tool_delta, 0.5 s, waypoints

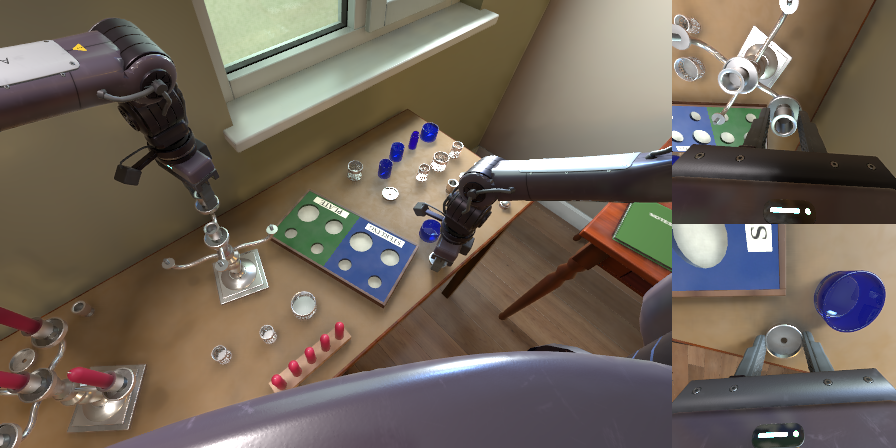R 259 704 365, 0 100 0, 48 0 88, 46. L -263 490 390, 0 100 0, -81 0 59, 34. Base. Camera 1498, 0 83 55, 100 0 0

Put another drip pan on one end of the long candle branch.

R500500500500500500490 L500500501500500499466 B500500500
